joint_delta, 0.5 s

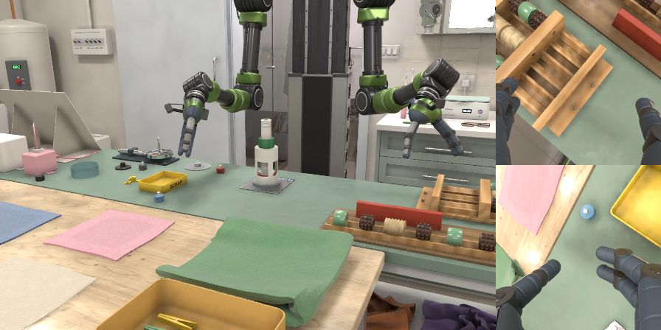R joints 8 4 105 33 -49 130, 643 -243 142, 50 -2 -87, -76 -49 -43, 39, tips 0 -29 145, 12 28 147, -12 28 147. L joints 39 -2 117 45 -94 80, 486 433 143, 44 24 -87, 47 -88 0, 126, tips 0 75 145, 12 -74 147, -12 -74 147. Torso joints 716. Base. Camera 1768 370 465, -90 -33 -28, -34 94 -2

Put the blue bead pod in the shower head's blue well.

R541654292550332357499t500500500i500500500m500500500 L501499501501499500500 B500500500
